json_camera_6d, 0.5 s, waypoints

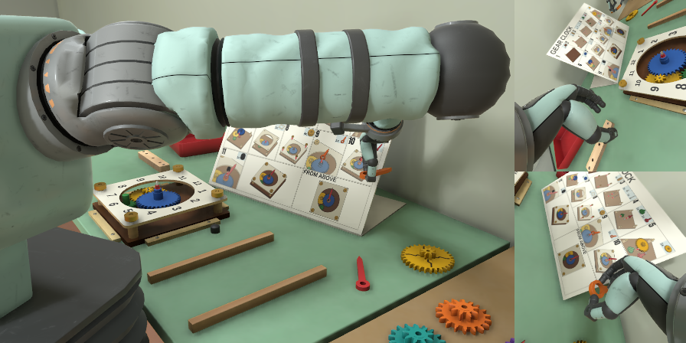R 204 11 913, 3 93 36, 11 -36 93, 15, tips 14 18 91, 15 53 92, 5 37 55. L -316 -118 1196, 3 93 35, -99 6 -9, 40, tips 13 -13 104, 20 -66 105, 5 -65 105. Base. Camera 461, -2 -93 -36
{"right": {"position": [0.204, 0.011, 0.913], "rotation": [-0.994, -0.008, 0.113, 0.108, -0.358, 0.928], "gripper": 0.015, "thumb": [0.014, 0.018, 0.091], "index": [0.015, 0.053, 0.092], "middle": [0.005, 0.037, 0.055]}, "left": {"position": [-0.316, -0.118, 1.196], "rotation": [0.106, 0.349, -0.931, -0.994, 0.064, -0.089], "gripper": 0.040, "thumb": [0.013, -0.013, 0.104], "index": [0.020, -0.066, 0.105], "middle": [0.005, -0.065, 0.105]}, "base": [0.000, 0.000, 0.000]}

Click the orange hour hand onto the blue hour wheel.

{"right": {"position": [0.036, 0.008, 0.970], "rotation": [-0.999, 0.032, -0.016, -0.026, -0.354, 0.935], "gripper": 0.000, "thumb": [0.013, 0.019, 0.090], "index": [0.016, 0.047, 0.090], "middle": [0.005, 0.037, 0.055]}, "left": {"position": [-0.316, -0.118, 1.196], "rotation": [0.106, 0.350, -0.931, -0.994, 0.064, -0.089], "gripper": 0.040, "thumb": [0.013, -0.013, 0.104], "index": [0.020, -0.066, 0.105], "middle": [0.005, -0.066, 0.105]}, "base": [0.000, 0.000, 0.000]}
